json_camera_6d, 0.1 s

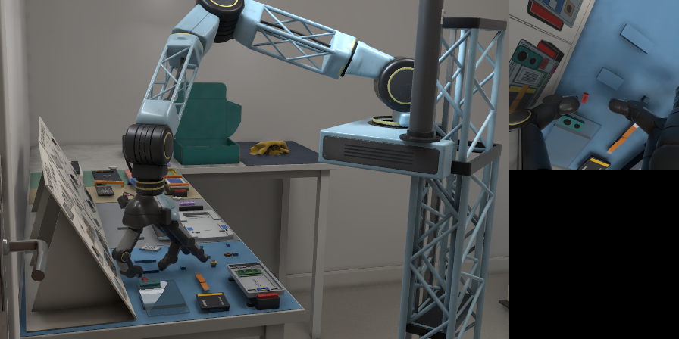R -223 219 1426, -2 98 22, 71 -14 69, 42, tips 0 -34 158, 30 125 157, 0 32 160, -30 124 158. Base. Camera 1336, 3 -98 -21
{"arm": {"position": [-0.223, 0.219, 1.426], "rotation": [-0.707, -0.171, 0.686, 0.707, -0.136, 0.694], "gripper": 0.042, "thumb": [0.000, -0.034, 0.158], "index": [0.030, 0.125, 0.157], "middle": [0.000, 0.032, 0.160], "ring": [-0.030, 0.124, 0.158]}, "base": [0.000, 0.000, 0.000]}

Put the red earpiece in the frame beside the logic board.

{"arm": {"position": [-0.223, 0.226, 1.428], "rotation": [-0.708, -0.172, 0.685, 0.706, -0.135, 0.695], "gripper": 0.042, "thumb": [0.000, -0.034, 0.158], "index": [0.030, 0.126, 0.156], "middle": [0.000, 0.032, 0.160], "ring": [-0.030, 0.126, 0.157]}, "base": [0.000, 0.000, 0.000]}
